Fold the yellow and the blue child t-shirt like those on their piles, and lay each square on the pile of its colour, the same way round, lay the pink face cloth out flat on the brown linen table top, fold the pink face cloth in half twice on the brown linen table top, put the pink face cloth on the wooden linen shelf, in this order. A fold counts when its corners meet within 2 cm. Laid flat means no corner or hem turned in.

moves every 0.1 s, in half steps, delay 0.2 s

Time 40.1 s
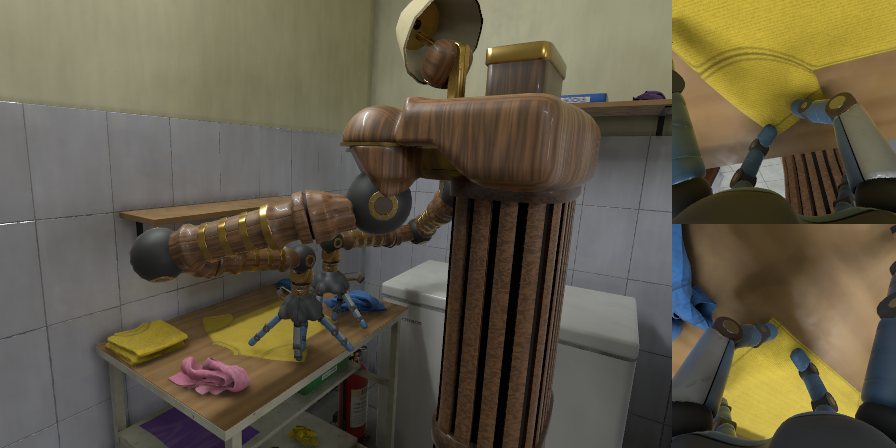C511 R499648580501600500441500420029t500476678i645500659m500525678r355500659e586577635 L478648522500600500508500600031t500524679i646500658m500474679r354500658e413556443

R495504491t500504500m500496500 Lt500495500
R495502491t500504501m500496501 Lt500495500
R495502491t500503501m500497501
R497504492t500504501m500496501 Lt500495500
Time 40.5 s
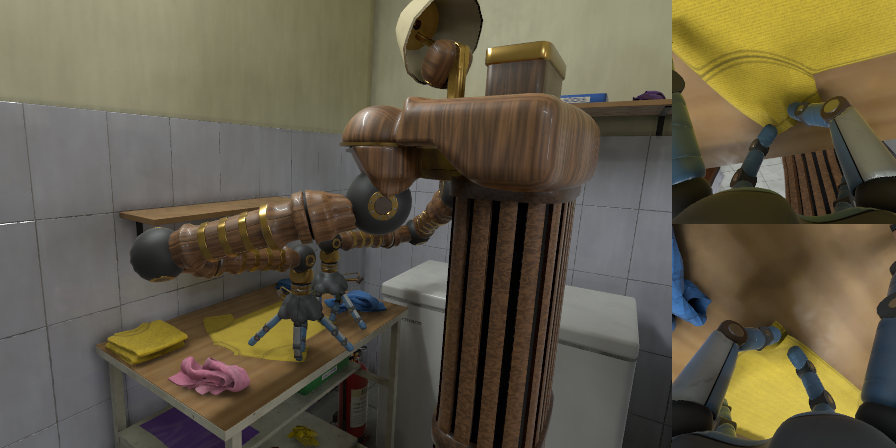C511 R497648578501600500441501420017t500482678i645500659m500519678r355500659e584578635 L478648522500600500508500600026t500518679i646500658m500473679r354500658e413556443

R498504494t500504500m500496500 Lt500495500
Rt500504500m500496500
Rt500504500m500495500 Lt500495500
Rt500504500 Lt500496500
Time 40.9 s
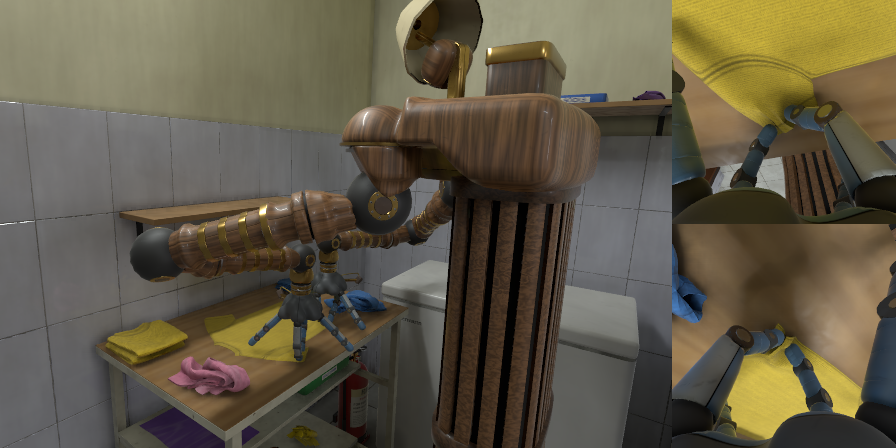C511 R497648578501600500441501420007t500488678i645500659m500514679r355500659e583578635 L478648522500600500508500600020t500512679i646500658m500473679r354500658e413556443

Rt500504500m500495500 Lt500495500
Rt500499500m500495500 Lt500495500
R502504499t500505497i501500499m500492496r499500499 Lt500495500
R502504499t500515491i498500502m500478486r502500502 Lt500495501
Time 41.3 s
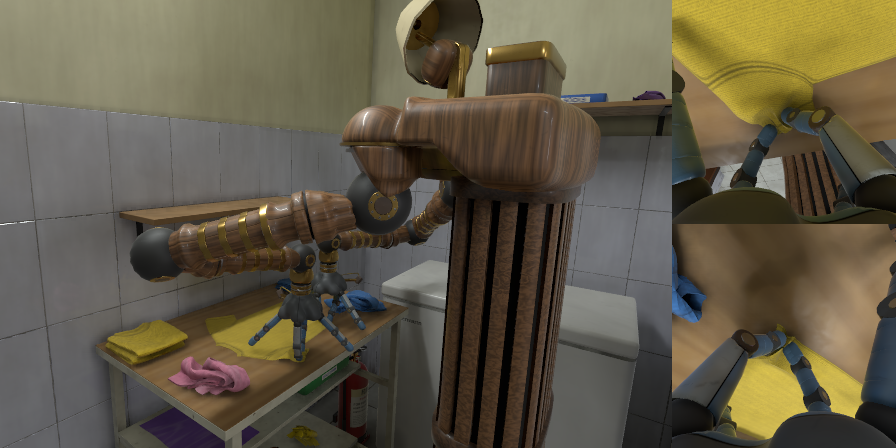C511 R497647577501600500441500420002t500490679i645500659m500511680r355500659e583578635 L478648522500600500508500600015t500507679i646500658m500473679r354500658e413556443

Rt500524484i494500505m500468475r506500505 Lt500494499i499500501m500508497r501500501
Rt500526482i491500507m500465472r509500507 Lt500487491i496500504m500523489r504500504
Ri491500507r509500507 Lt500480483i493500506m500535479r507500506
Ri493500505r507500505 L502502499t500481484i491500507m500536477r509500507
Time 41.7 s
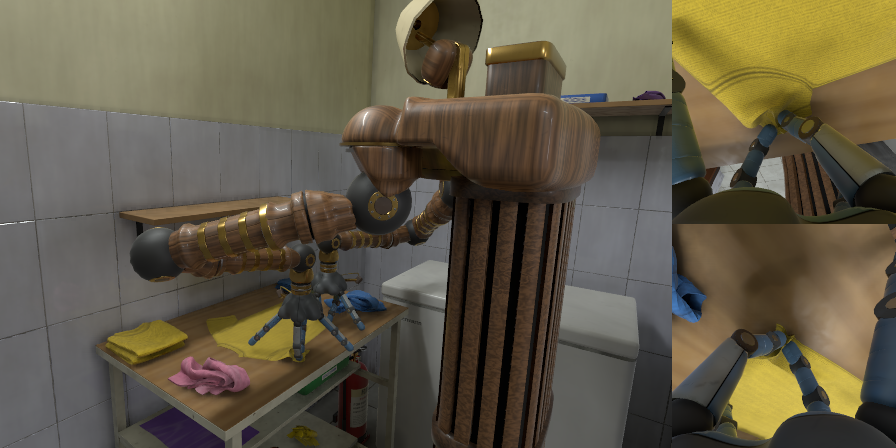C511 R497648577501600500441500420000t500490679i638500665m500510679r362500665e583578635 L478648522500600500508500600004t500499677i645500658m500475678r355500658e413556443

Ri497500502m500465473r503500502 Li490500508m500532479r510500507
Li493500505r507500505
Ri501500499r499500499 Li497500502
Li498500501r499500499
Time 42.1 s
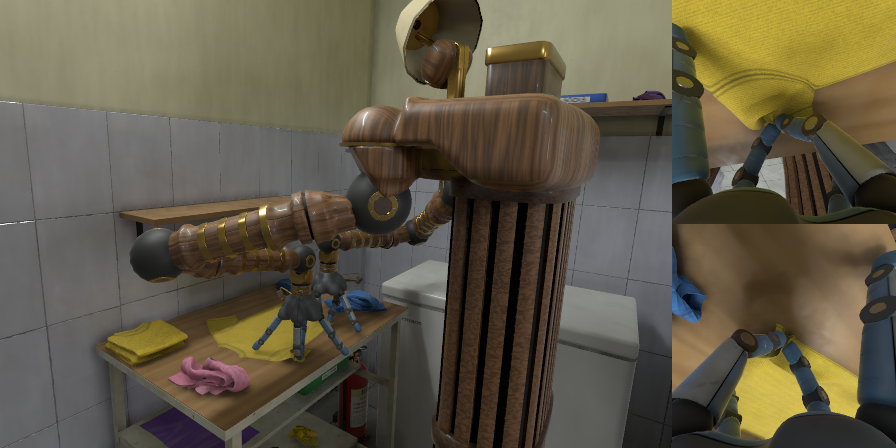C511 R497648577501600500441500420000t500490679i627500672m500510679r373500672e583578635 L478648522500600500508500600000t500498675i632500669m500480677r371500671e414556443

Li497500502r498500499
Li496500502
Ri504500497r496500497 Li495500503
hold
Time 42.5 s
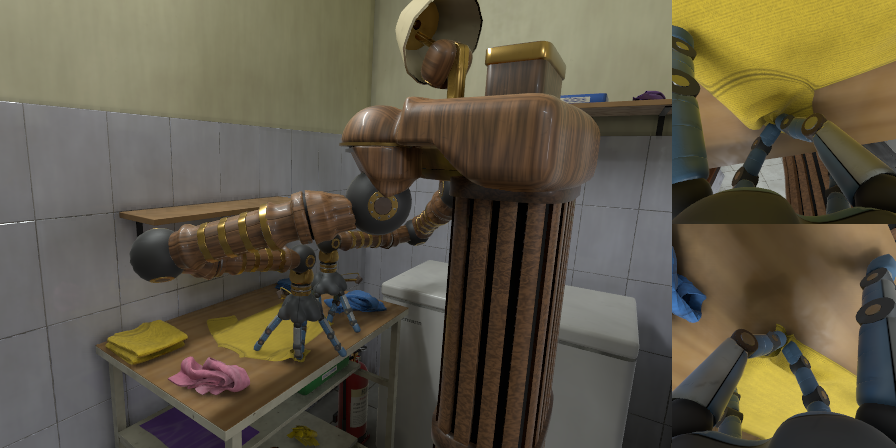C511 R497648577501600500441500420000t500490679i624500674m500510679r376500674e583578635 L478648522500600500508500600000t500498675i628500671m500480677r373500673e414556443

Li496500502
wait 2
Li497500501
Li497500501
Li496500501
Li496500502
hold
Li498500501
hold
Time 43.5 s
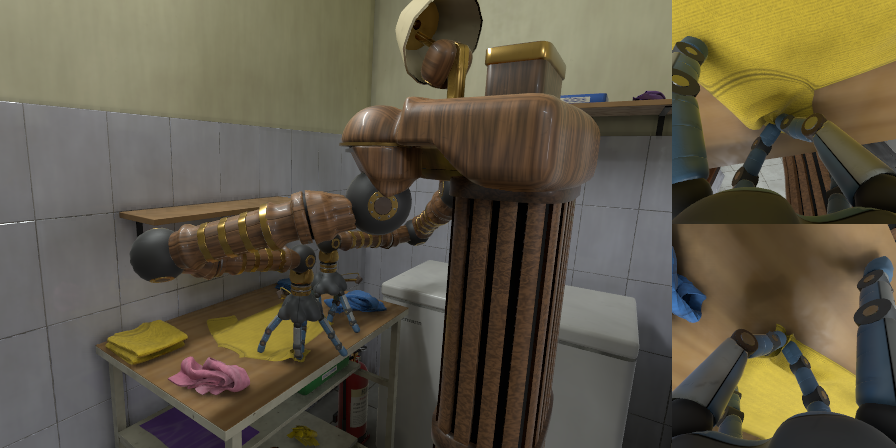C511 R497648577501600500441500420000t500490679i623500675m500510679r377500675e583578635 L478648522500600500508500600000t500498675i617500677m500480677r372500672e414556443

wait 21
R500498500 L500488503
R498492501 L495478504
R498488501 L494472505
R498484501 L491466507
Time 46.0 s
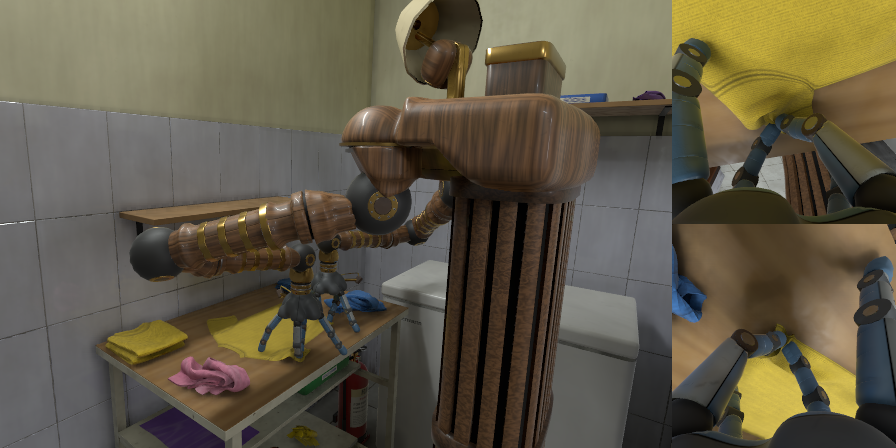C511 R497647578501600500441500420000t500490679i623500675m500510679r377500675e583578635 L477646522500600500508500600000t500498675i616500677m500480677r372500672e413555443

R497482502 L487462510
R494482502t500526483 L484464512
R492480503 L480462516
R489476506 L473458521
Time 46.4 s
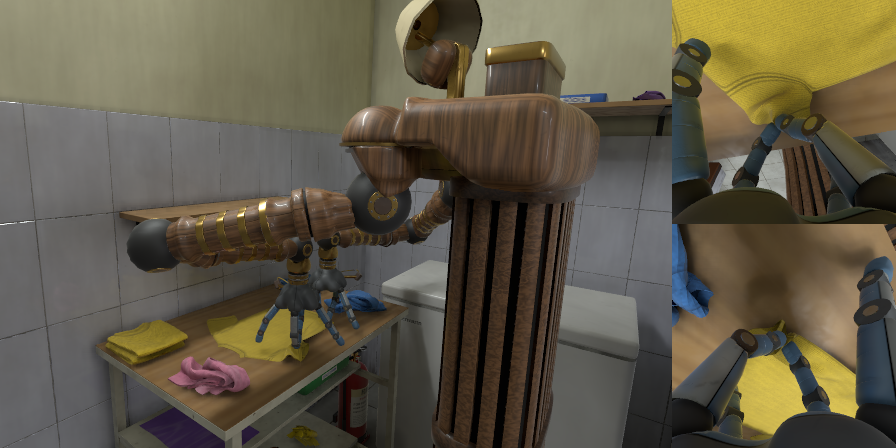C511 R496644578501600500441500420000t500490679i623500675m500509679r377500675e582576635 L475639524500600500508500600000t500498675i616500677m499480677r372500672e412550443

R486472508t500526482 L469454525t500488491
R486474508 L469464522
R483472511 L466472522t500511508i530500481m502499502r482500486
Rt500524483 L477486513t500510509m502502502
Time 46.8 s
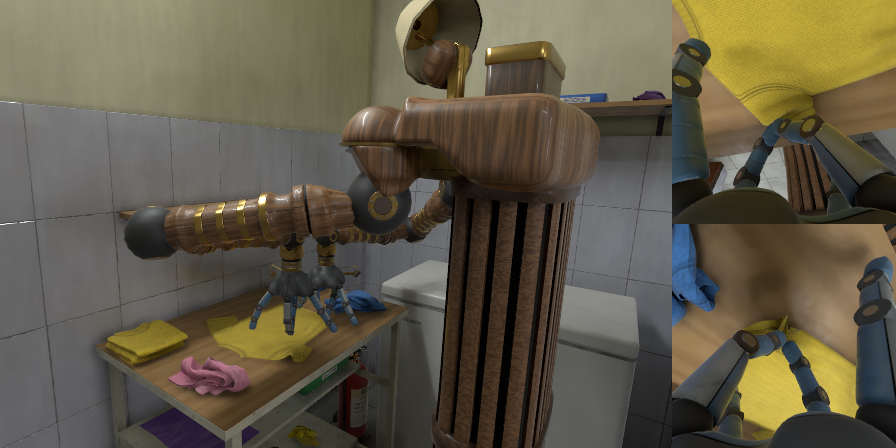C511 R494641580501600500440500420000t500492678i623500675m501505676r377500675e581575636 L468630530500600500508500600000t500492671i616500677m498481677r372500672e411544444

R497496500m498470476 L492496503t500513506
Lm501505500
Lm501506500
R502498499 Li501500499m501506500
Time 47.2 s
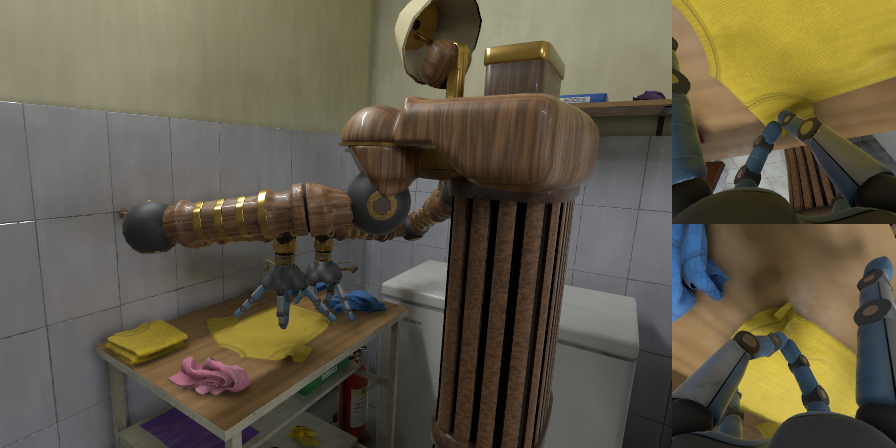C511 R492639581501600500441500420000t500492678i623500675m502505676r377500675e580574636 L465629531500600500508500600002t500504679i645500659m499483679r355500658e411542444

R502494499500506500500 Lm500506500
R503488498500514500500t500520486i503500498m498475481r497500498 Lm500506499
R505482496500520500500t500514491i501500500m499484488r499500500 Lm500506499
R505478493501524502500t500507495i498500501m499493494r502500501 L502498499t500493496i500500499m500511493r501500501
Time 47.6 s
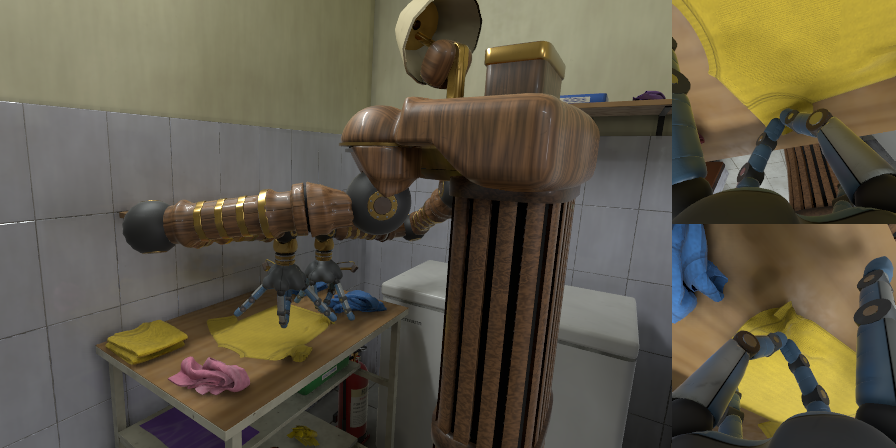C511 R493637581501600500436500423000t500492678i622500675m502505676r378500675e580574636 L465629531500600500508500600000t500507679i645500659m500489680r354500658e411542444

R505476493501526502500t500500499i500500499m499502500r500500499e495490504 Lt500485491i497500503m500522485r505500504
R505476496500526500500i506500496m499502500r494500496e491466515 Lt500491495i489500509m500512492r510500508
R505478496500522500500t500500499m499502500e492470512 Lt500498499i489500508m500504498
R503482495500520500500i505500496r495500496e495490504 Li494500505m500503498r508500506
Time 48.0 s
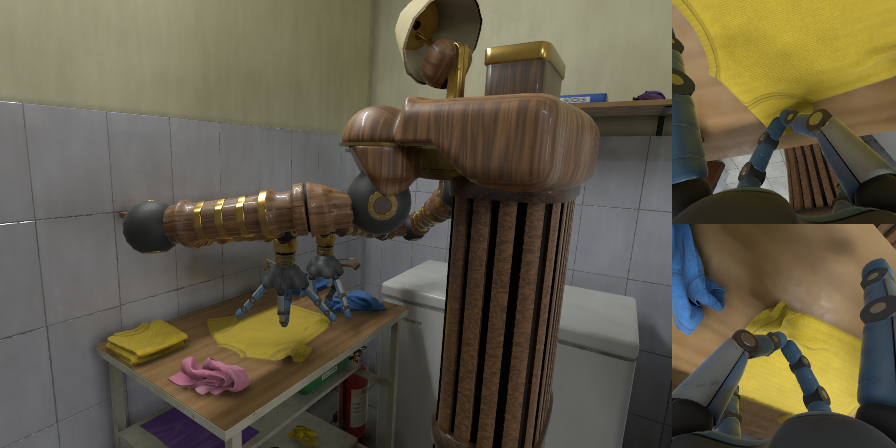C511 R494633580500600500423500437000t500491678i622500675m501507677r379500675e580571637 L465629531500600500508500600000t500505678i640500663m500491678r359500662e411542444

R503488498500514500500t500496501i511500492m499507503r489500492 Li500500499r508500505
Rt500500501i520500485m499503503r480500485 Li501500499r505500504
Rm499501502 Lt500498499r504500502
Rt500503500i511500491r489500491 Li497500502r501500501
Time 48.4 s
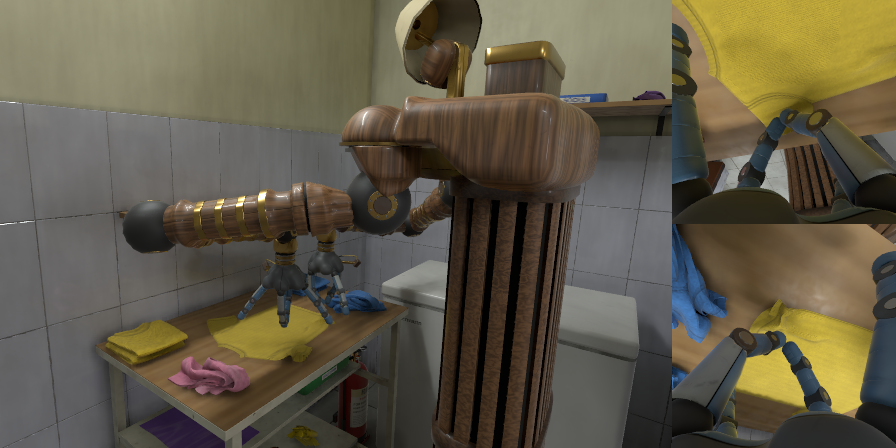C511 R494630580500600500417500445004t500489679i635500666m500512679r365500666e580570638 L465629531500600500508500600000t500506678i634500667m500490679r368500669e411542444

Rt500503500m500496500 Lm500504498r500500499
Rt500494503i498500501m500505503r502500501 Li498500501r499500499
Rt500465511i488500509m500532510r512500509 Lt500498498
Rt500430509i476500516m500563509r524500516
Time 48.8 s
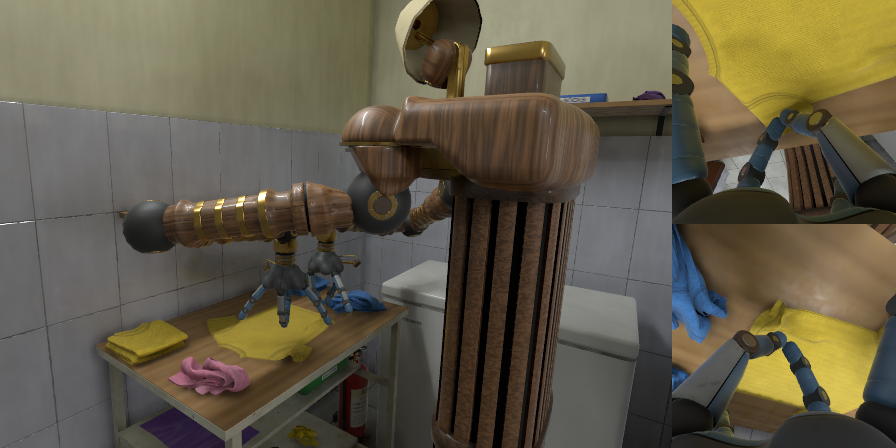C511 R494630580500600500417500445001t500491680i645500658m500511680r355500658e580570638 L465629531500600500508500600000t500506679i631500669m500490679r369500669e411542444

Rt500414499i470500518m500587499r530500518
Rt500435491i475500513m500567494r525500513 Lt500498499
Rt500465490m500539492 Lm500503498
Rt500486494m500520493 Lt500498499r499500500
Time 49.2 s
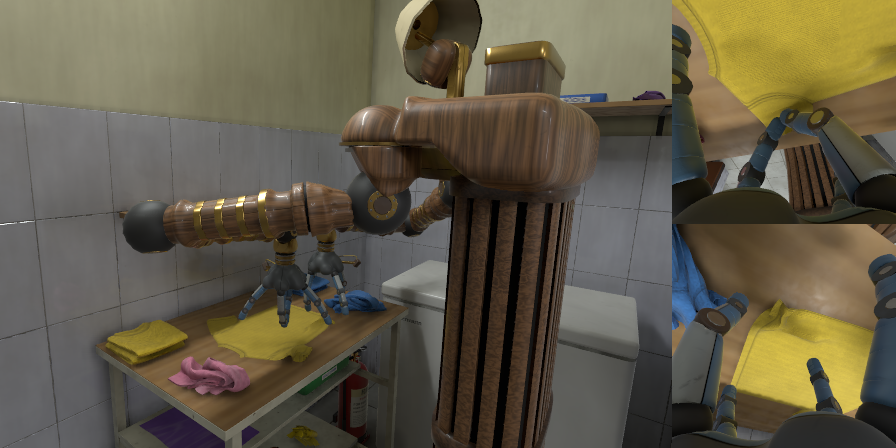C511 R494630580500600500417500445167t500404685i616500676m500590686r384500676e580570638 L465629531500600500508500600000t500507678i631500669m500490679r369500669e411542444

hold
Rm500506497
Lt500505502i499500501m500497501r502500501
Lt500525508i493500504m500469509r508500504
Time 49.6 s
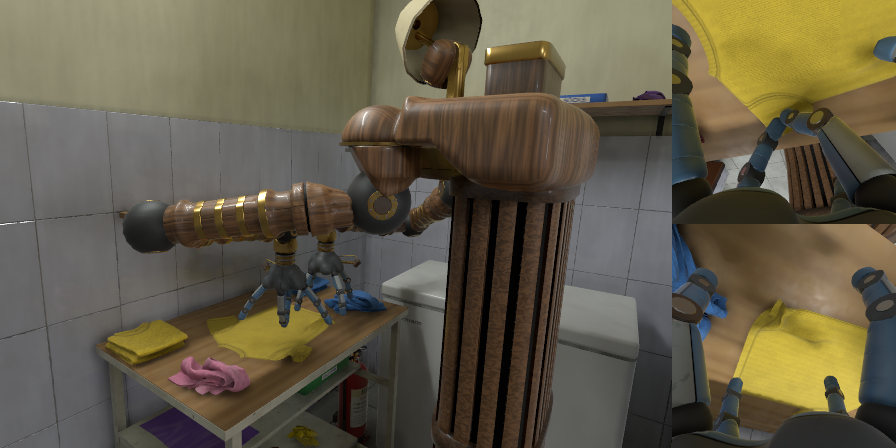C511 R494630580500600500417500445195t500390679i610500679m500609680r390500679e580570638 L465629531500600500508500600000t500506678i631500669m500490679r368500669e411542444

Lt500567510i486500507m500437510r515500507
Lt500583504i481500509m500411501r518500509
Lt500568495i485500506m500432495r515500506
Lt500539493i491500504r509500504
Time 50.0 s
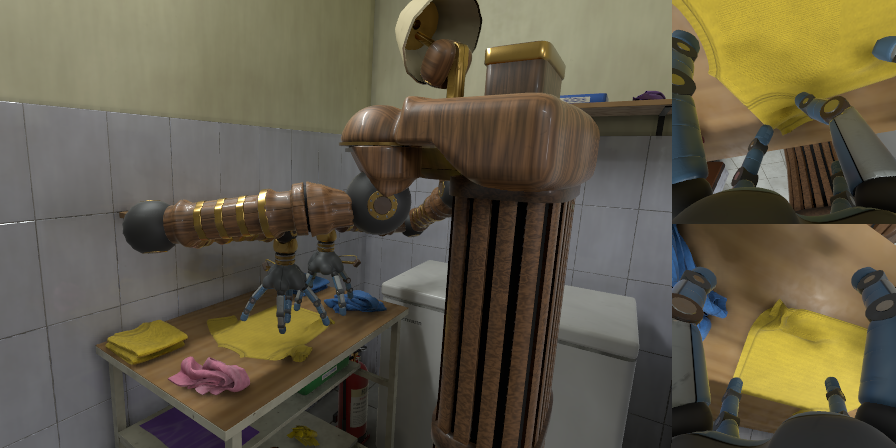C511 R494630580500600500417500445195t500390679i610500679m500609679r390500679e580570638 L465629531500600500508500600111t500566689i619500675m500436689r381500675e411542444

Lt500522493m500480493
Lt500513496
Rt500501500i499500500r501500500 Lt500504497i499500500m500494497r501500500
Rt500507500i493500500m500494500r507500500 L503498498t500489499i493500500m500504499r506500500
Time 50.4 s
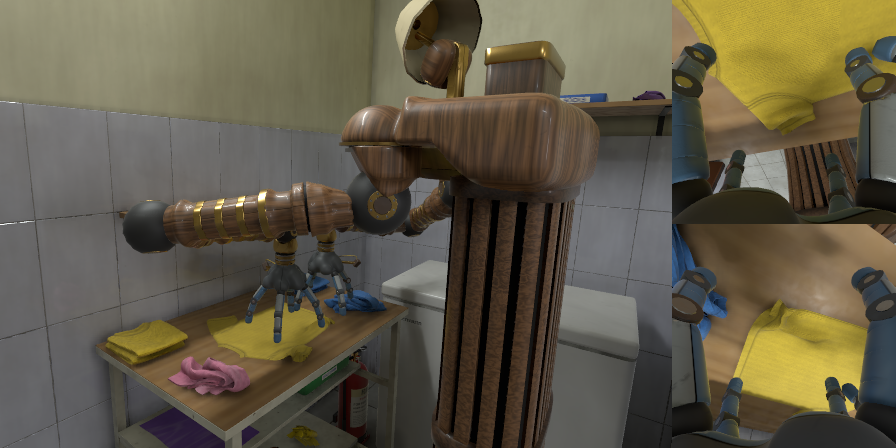C511 R494630580500600500417500445195t500390679i610500679m500609679r390500679e580570638 L465629531500600500508500600196t500609680i610500679m500393680r390500679e411542444

R500498497500504500500t500512500i488500500m500489500r512500500 L505500496t500487499i488500500m500511499r512500500
R500498497500506500500t500512500i488500500m500489500r512500500 L508500494t500489499i489500500m500511499r511500500
R502500499500506500500t500509500i489500500m500490499r512500500 L509500493t500493499i489500499m500510499r511500499
R502500499500506500500t500506500i488500500m500490499r512500500 L509500493t500495500i489500500m500511500r511500500
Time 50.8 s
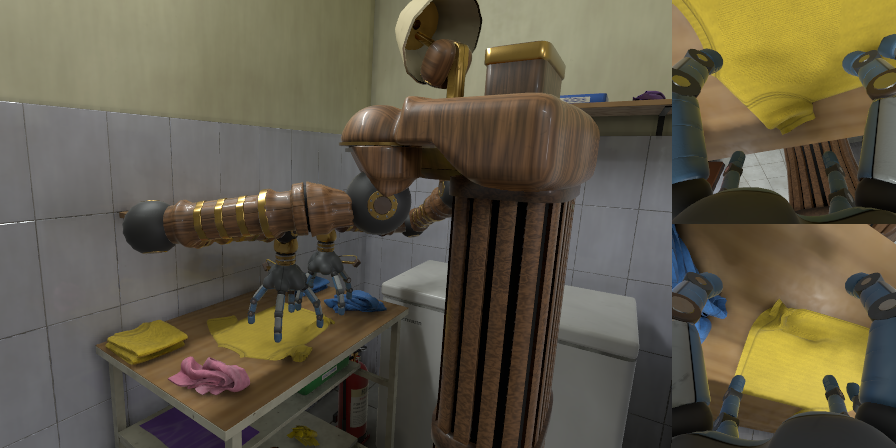C511 R494630580500600500415500447179t500401679i599500679m500599679r401500679e579570638 L466629531500600500508500600177t500598679i599500679m500401679r401500679e411542444

R502500499500508500500t500505500i488500500m500489500r512500500 L509500493t500496500i489500500m500512500r511500500
R502500499500508500500t500505500i488500500m500488500r512500500 L511500491t500495500i488500500m500512500r512500500
R503500498500508500500t500507500i488500500m500488500r512500500 L511502491t500493500i488500500m500512500r511500500
R503500498500508500500t500508500i488500500m500488500r512500500 L511504491t500492500i488500500m500512500r511500500
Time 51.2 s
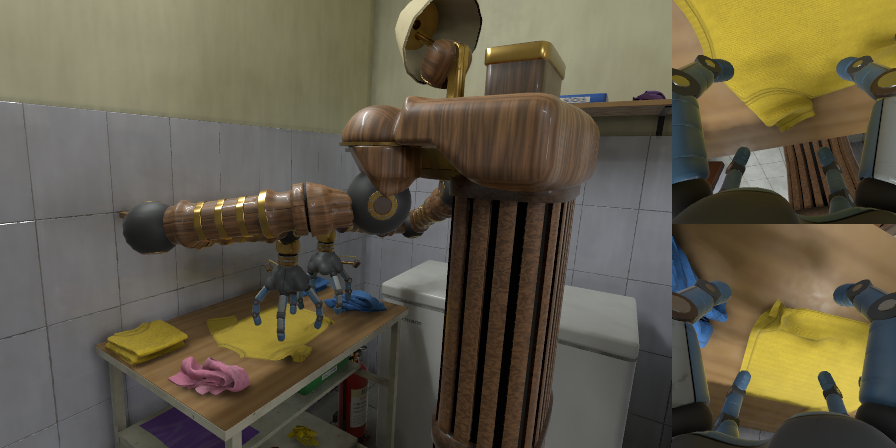C511 R494630580500600500413500452158t500409679i585500679m500587679r415500679e580571637 L468629530500600500508500600157t500591679i586500679m500415679r414500679e411542444

R500500497500510500500t500509500i488500500m500488500r512500500 L511504491t500492500i488500500m500512500r512500500
R500502497500510500500t500509500i488500500m500488500r512500500 L511504491t500492500i488500500m500512500r512500500
R502502499500510500500t500509500i488500500m500488500r512500500 L511506491t500491500i488500500m500512500r512500500
R502502499500510500500t500509500i488500500m500488500r512500500e500498503 L509506493t500490500i488500500m500512500r512500500
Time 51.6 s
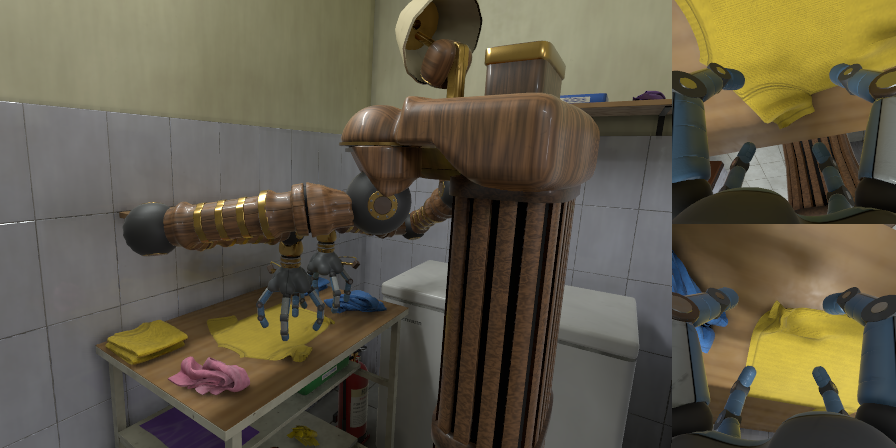C511 R494631579500600500409500458133t500419679i571500679m500572679r429500679e580573637 L470630528500600500508500600133t500581679i571500679m500429679r428500679e411543444

R502502499500510500500t500509500i488500500m500488500r512500500e498486507 L509506493t500490500i488500500m500512500r512500500
R502504499500510500500t500510500i488500500m500488500r512500500e496482508 L509508493t500490500i488500500m500512500r512500500
R502504499500510500500t500512500i488500500m500488500r512500500e496482508 L509508493t500488500i488500500m500512500r512500500
R502504499500510500500t500512500i488500500m500488500r512500500e498490504 L509508493t500488500i488500500m500512500r512500500
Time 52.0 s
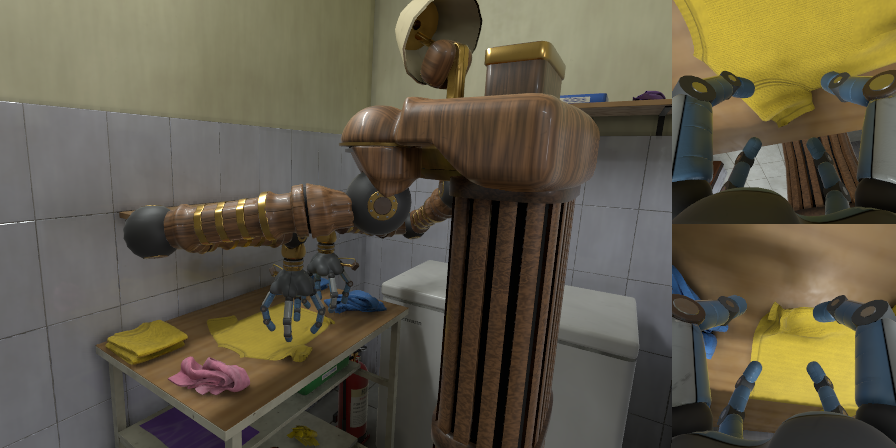C511 R494632580500600500406500465108t500431679i557500679m500558679r443500679e580571638 L472632527500600500508500600107t500569679i558500679m500443679r442500679e411545444

R502504499500510500500t500512500i488500500m500488500r512500500 L509508493t500488500i488500500m500512500r512500500
R502506499500510500500t500513500i488500500m500488500r512500500 L508510494t500488500i488500500m500512500r512500500
R502506499500510500500t500513500i487500500m500488500r513500500 L508512494t500488500i487500500m500512500r513500500
R502508499500508500500t500513500i489500500m500488500r511500500 L506512495t500488500i494500500m500505500r507500500
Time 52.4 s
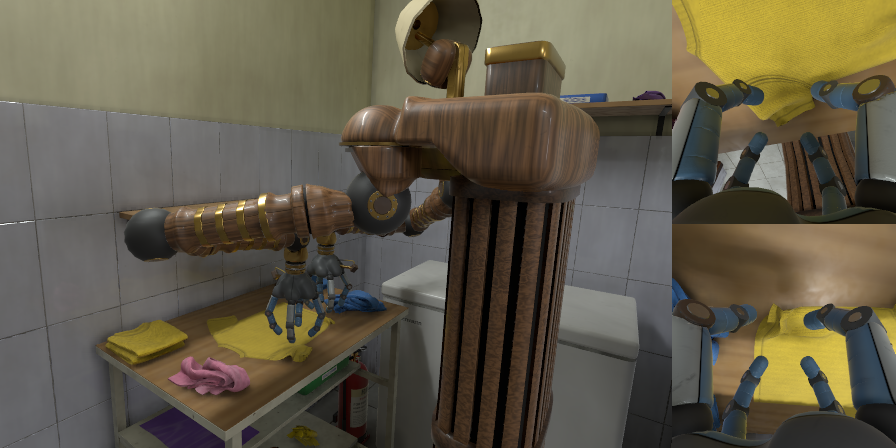C511 R494633580500600500404500473079t500446679i543500679m500544679r457500679e580570638 L474634525500600500508500600078t500554679i544500679m500457679r456500679e411546444

R500510497500508500500t500513500i494500500m500494500r506500500 L506512495t500488500i494500500m500505500r506500500
R500516497501506502500t500513500i496500500m500495500r504500500 L506516495t500488500m500504500r504500500
R502520499501506502500t500504499i493500498m500494498r507500498 L506518495t500497499i492500498m500508498r508500498
R502522499t500510495i482500492m500481492r518500492 L505520496t500490495i481500492m500519492r519500492
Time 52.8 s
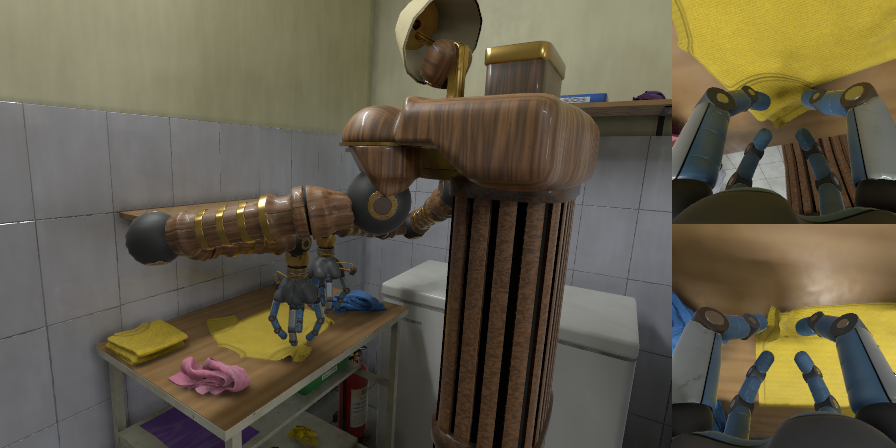C511 R494636580500600500402500479052t500463679i533500679m500534679r467500679e581573637 L475637525500600500508500600055t500539679i535500679m500464679r464500679e412549444

R502522499500504500500t500502499i499500499m500499499r501500499 L503520498t500498499i498500499m500502499r502500499
R502524499500504500500t500509498i493500497m500493497r507500497 L503520498t500491498i492500497m500508497r508500497
R502522499500504500500t500497503i510500504m500509504r490500504 L505518496t500504503i510500504m500490504r490500504
R500520497500504500500t500498501i503500502m500502502r497500502 L503516498t500502501i504500502m500497502r496500502
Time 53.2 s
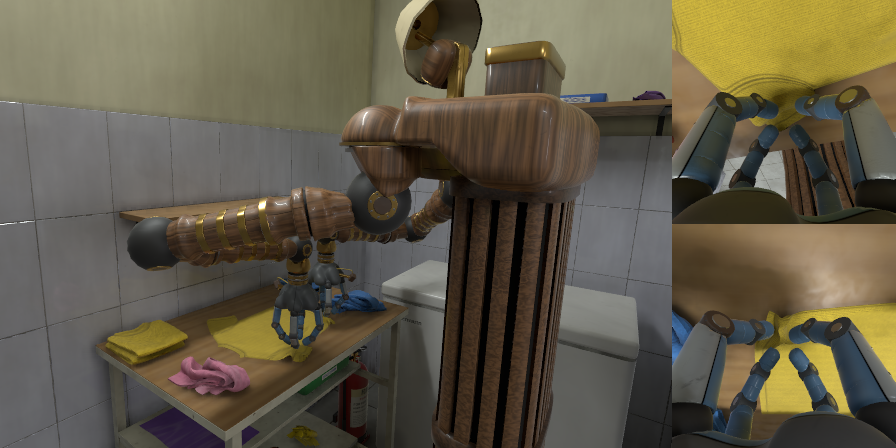C511 R494642580500600500402500482037t500469677i525500676m500526676r476500676e582576635 L475642524500600500508500600039t500532677i526500676m500474676r474500676e412551444

R500518497500504500500t500497502i508500503m500507503r492500503 L502516496t500503502i509500503m500492503r491500503
R502512499 L502512496
Ri503500501 Lr497500501
hold
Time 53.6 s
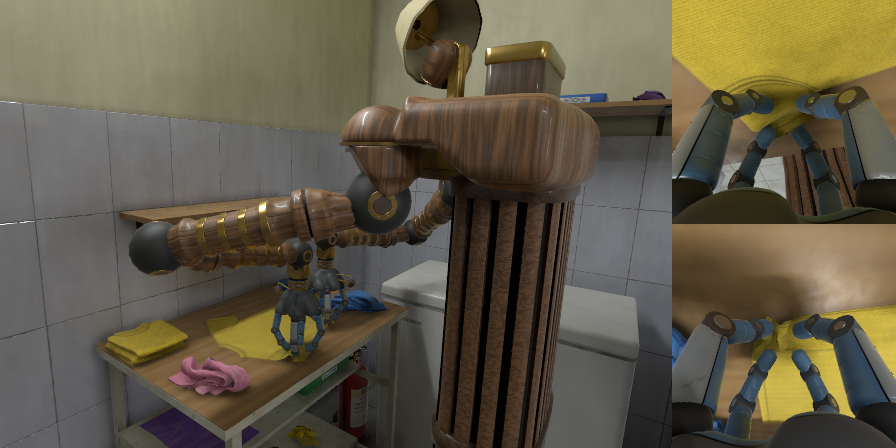C511 R494646580500600499401500484043t500468679i530500678m500530678r470500678e583578634 L476646524500600500508500600047t500534679i532500678m500468678r468500678e413553444

hold
R502500499
R502504499 L502502499
R502506499 L502506499
R502504499 L502506499
R500504497 L502504499
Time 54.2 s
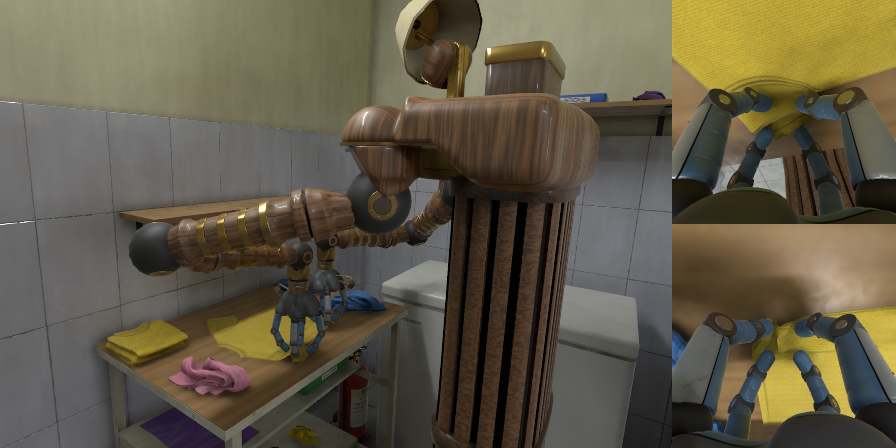C511 R494646580500600500401500484044t500468679i532500679m500532679r469500679e583578634 L476646524500600500508500600048t500534679i534500679m500467678r466500679e413554444

L502504499
L502504499
R502502499 L502504499
L502504499
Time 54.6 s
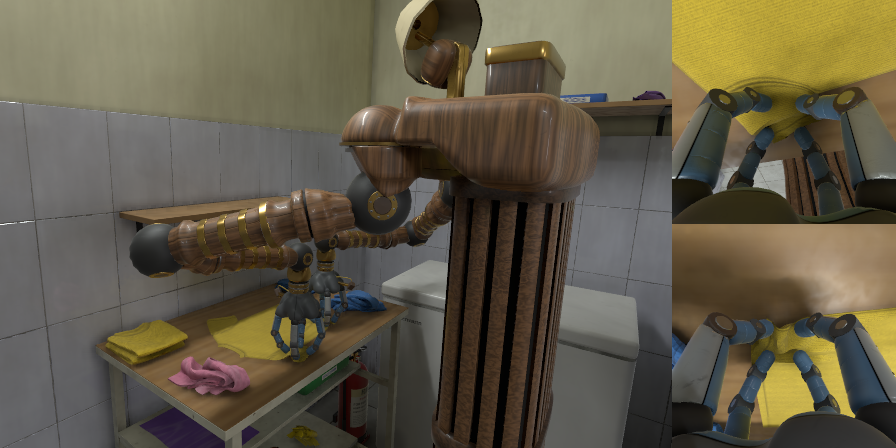C511 R494647580500600500401500484044t500468679i532500679m500532679r469500679e583579634 L476647524500600500508500600048t500534679i534500679m500467678r467500679e413554444

R502502499
L500504497r499500500
Lm500499501
R502504499
Lr499500501
hold
Lm499498501
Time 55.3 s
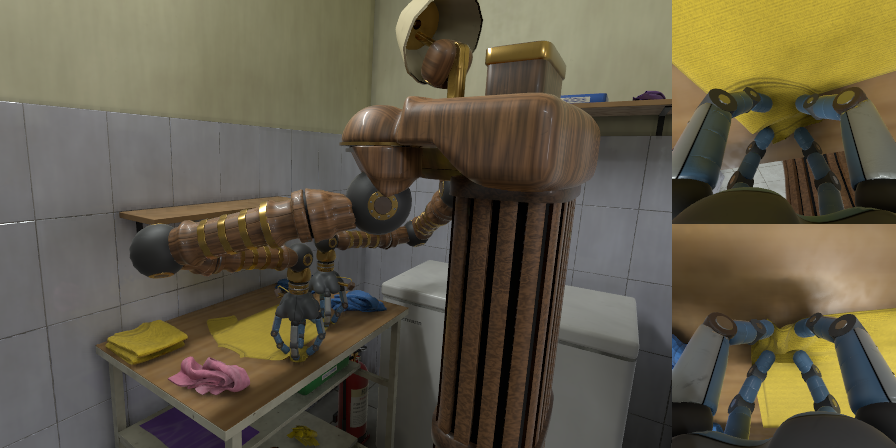C511 R495647580501600500401501485043t500469678i531500679m500532679r469500679e583579634 L476648524500600500508500600047t500534679i534500679m500467679r467500679e413554444

hold
Rt500502500i497500500m500497500r503500500 Lt500497500i497500500m500502500r502500500
Rt500504500i495500500m500495500r504500500 Lt500495500i496500500m500504500r504500500
R500502497r504500500 Li496500500r505500500
Rt500504500i495500500m500495500r504500500 Lt500495500i496500500m500504500r504500500
Rt500504500i495500500m500495500r504500500 Lt500495500i496500500m500504500r504500500
R502502499i495500500m500495500r504500500 Lt500495500i496500500m500504500r504500500
Rt500504500i495500500m500495500r504500500 Lt500495500i496500500m500504500r504500500
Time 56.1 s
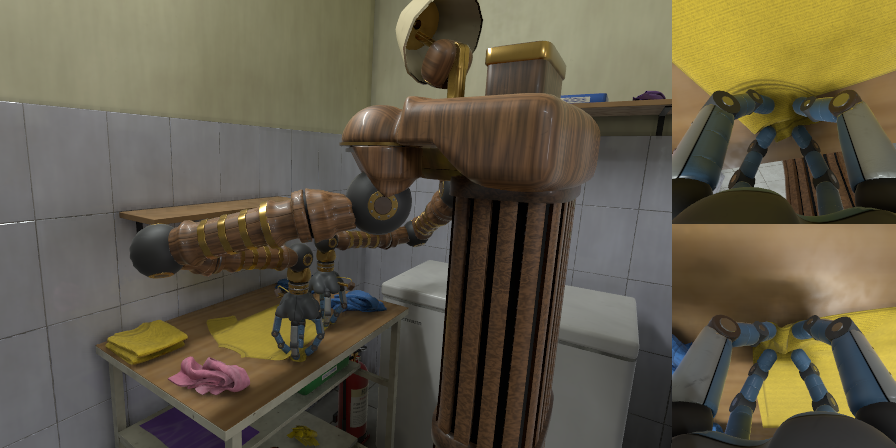C511 R494647579500600500401500484033t500474678i526500679m500526679r473500679e583579634 L476648524500600500508500600037t500528679i529500679m500471678r472500678e413554444

Rt500504500i494500499m500495500r504500500 Lt500495500i496500500m500504500r504500500
Ri494500499m500495500r505500500 Lt500495500i496500501m500504501r504500501
Rt500504500i494499499m500495500r505500500 Lt500494499i496500500m500504500r504500500
Rt500504501i494499500m500495500r505500500 L500504497t500500499i495500500m500505500r504500500
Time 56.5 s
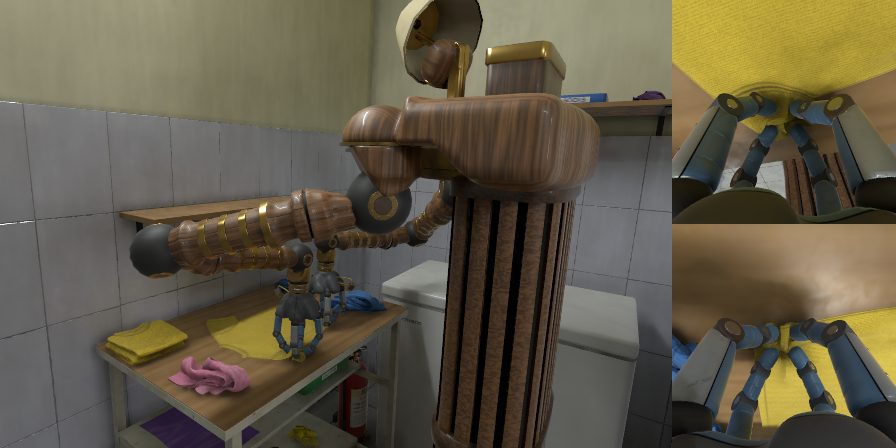C511 R494647579500600499401500484023t500479678i522501679m500521679r477500679e583579634 L476648524500600501508499600028t500523679i525500679m500475679r476500678e413554444

Rt500504501i499499500m500494500r505500500 Li494500500m500506500r505500500
Rt500505500m500494499r505500500 Lt500502500i495500500r504500500
Rt500506499m500493499r505500500 Li494500500m500503500r505500500
Rt500507499m500493499r506500499 L500504500i494500499m501500499r505500500
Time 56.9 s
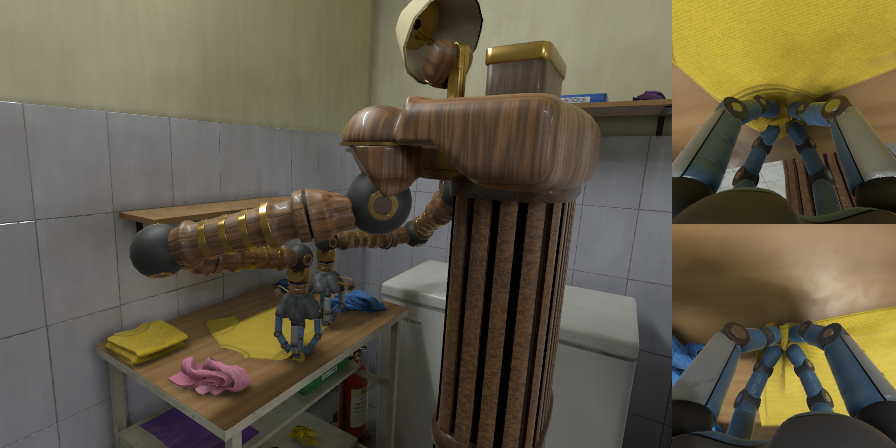C511 R494647579500600499401500484014t500482680i520500680m500516680r483500679e583579634 L476647524500600500508500600024t500523679i520500679m499480679r481500679e413554444

Rt500507499i499500499r506500499 Li494500499r505500500
Rt500501499m499498499r507500499 Li494500500r505500500
R500504500t500504498i497500499m499495498r504500498 L502502499i494500500r505500500
R500504500t500508496i492500497m499490495r509500495 Li494500500r506500500
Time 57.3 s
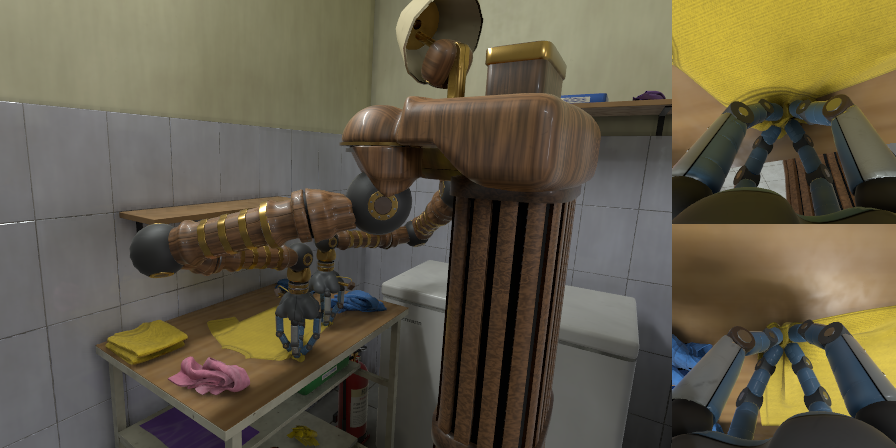C511 R495647579500600499401500484008t500485681i521500679m501513681r485500680e583579634 L476647524500600500508500600024t500523679i514500679m500480679r486500679e413554444

R502502499t500512494i487500494m498485492r512500492 Li493500500r506500500
Rr513500492 Lt500498500r504500499
Lt500495498i492500495m500507497r508500495
Lt500491496i487500491m499512495r513500492
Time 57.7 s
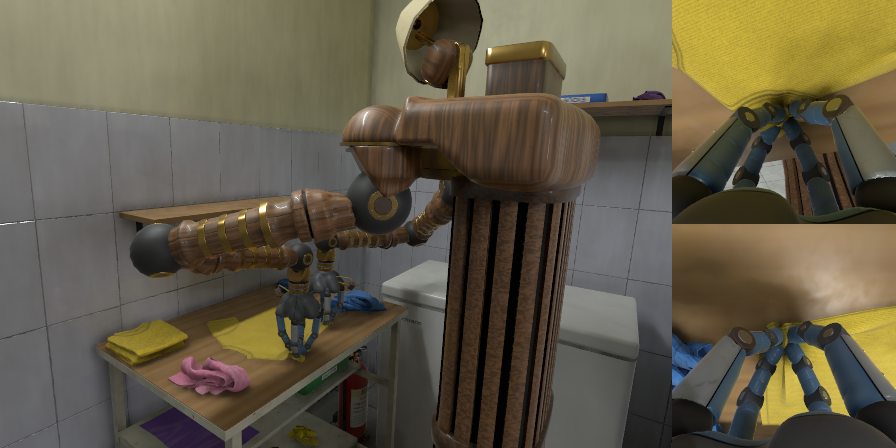C511 R495647580500600500401500484007t500486680i518500679m502513680r486500680e583579634 L476647524500600500508500600024t500523679i511500681m501479679r489500681e413554444

R500504500 Lt500491496i487500491m499512495r514500492
Lr514500492
R502502499
hold
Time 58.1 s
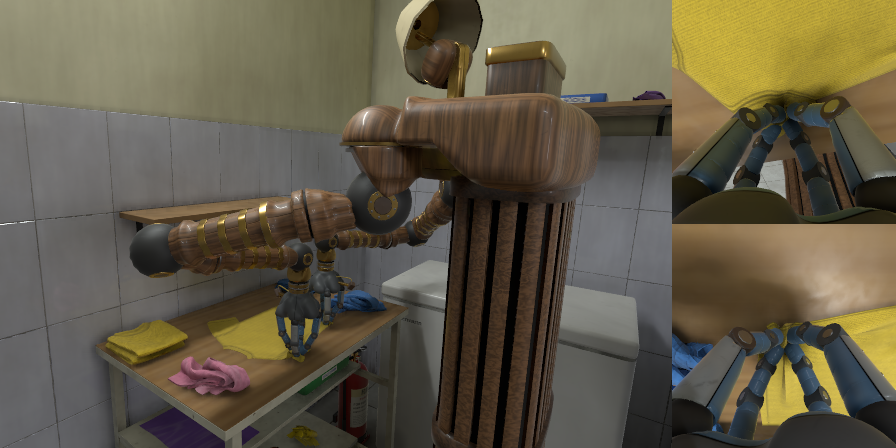C511 R495647580500600500401500484007t500486680i517500678m502513680r486500680e583579634 L476647524500600500508500600016t500518678i510500680m501482678r489500680e413554444

hold
hold
hold
hold
hold
R499504498
hold
hold
R500502500r513500493
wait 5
R502504499
hold
R500502500
hold
hold
hold
hold
R500498500 L500494500
R500494500 L497486502
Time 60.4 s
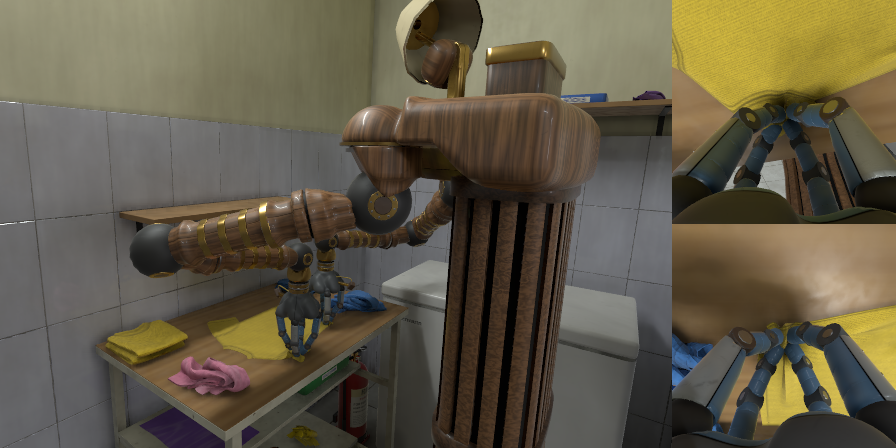C511 R495647580500600499401500484007t500486680i517500678m502512680r486500680e583579634 L476647524500600500508500600016t500518678i510500680m501482678r489500680e413554444

R500490500 L494480502m499510495
R498486501 L492474503
R498482501 L489470506i486500492
R496482501 L489470509
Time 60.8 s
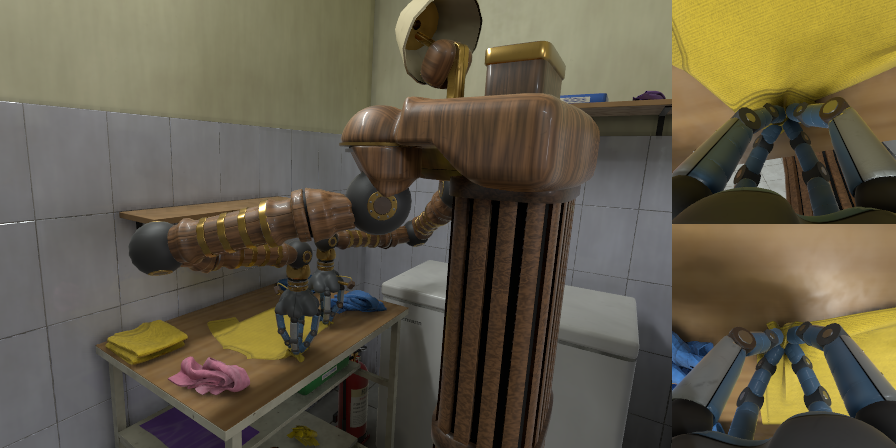C511 R494646580500600499401500484007t500486680i517500678m502512680r486500680e583578634 L475644525500600500508500600016t500518678i510500680m500483678r489500680e412551444

R494482502 L486468511
R495482504 L480468513
R494480505 L477470516
R494482505 L474470518
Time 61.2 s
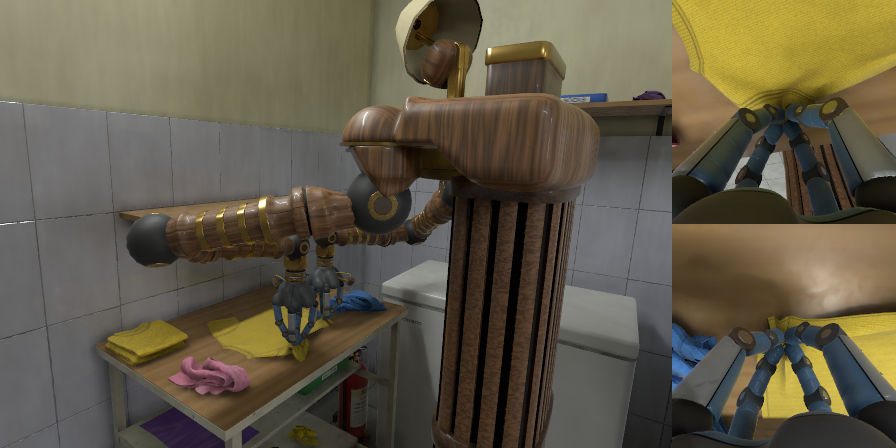C511 R494643580501600499401501484005t500486680i513499676m503511680r486501679e582577635 L472638526500600500508500600013t500517677i510499680m497484678r490499680e411547444

R494486505 L473472521
R492486506 L470474524
R494488505 L471482521
R494490505t500506497 L474488518
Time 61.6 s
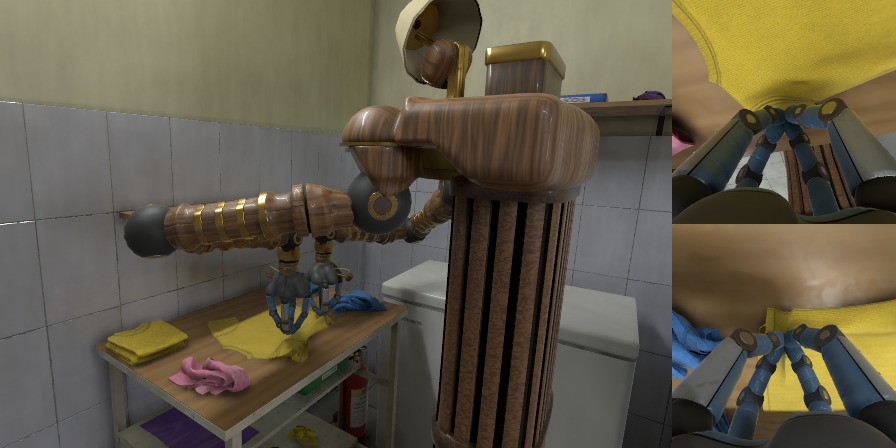C511 R492639581500600500401500484000t500491678i512499676m503510679r488499679e580575635 L466632531500600500508500600008t500515676i507500679m499488676r491501679e411542445

Rt500498501i505501503m499500500r500500501 L483494511t500500503i495500502m501499503r505499502
R500498497t500503501i500501503m499494502r505500500 Li498500500r503499500
Rm499495501 Lt500498501m501501502
Rt500505500i496500501m499496499r507500499 Lt500494499m501505500
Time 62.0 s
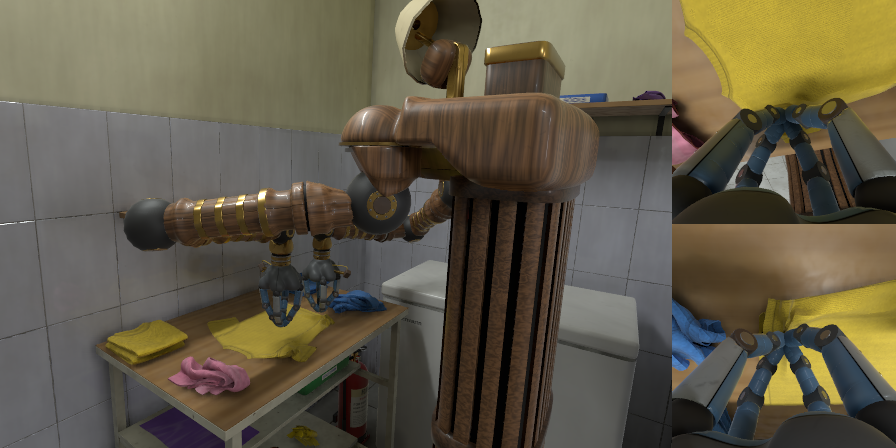C511 R491638583500600500401500485001t500489679i515499677m501510679r487500680e580575636 L461630534500600500508500600011t500516679i508500682m499486678r491501682e410541445

Rt500502499i493500500m499498497r505500498 Lt500496499i500500497m501504499r501499497
R502498499t500493500i499500499m499505497r498500497 L505500496t500503500i511500500m501497499r492500498
R502496496t500492498i506500498m499510497r490500498 L511502491t500510500i514500499m500491499r483500501
R503496495t500486499i513501499m499515498r484500500 L516504488t500514501i522500502m500486499r481500500
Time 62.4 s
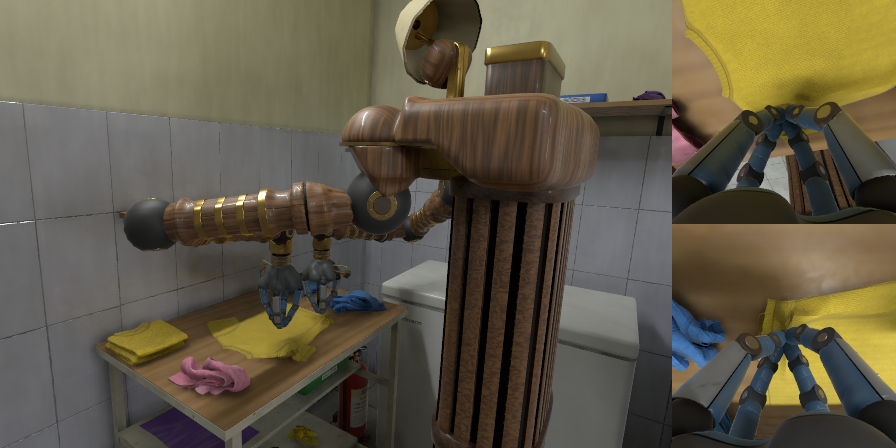C511 R491638582500600500401500484000t500490681i514500681m501510681r487500682e580575636 L462630534500600500508500600009t500514679i509500680m500486680r490500680e411541445

R502494493t500484499i517501499m500519500r483500499 L519504485t500517500i519500499m500482500r481500500
R502494493t500482499i519500500m500520500r483500499 L522504483t500517499i519500499m500481500r482500498
R504494492t500481500i519500500m500520501r483500499 L524506481t500518499i518500499m500481500r481500499
R505494493t500483500i517500500m500517500r484500500 L525506480t500518500i519500500m500481500r481500500
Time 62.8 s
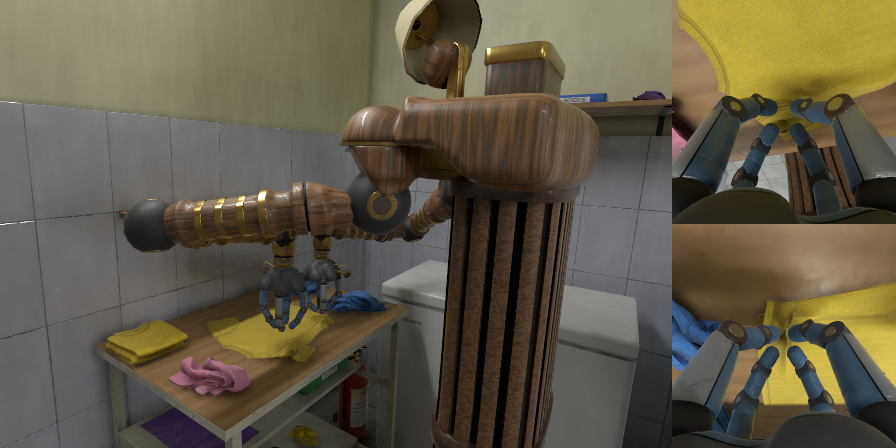C511 R491637581500600500401500484032t500474679i526500679m500526679r473500679e579575636 L465631532500600500508500600040t500530680i530500680m500471679r471500679e411542445

R505494493 L525506483t500513500i514500500m500486500r485500500
R503494495i506500500m500506500 L525506483m500491500
R502494493 L522506483r496500500
R502496493501500502500 L519504485t500501500
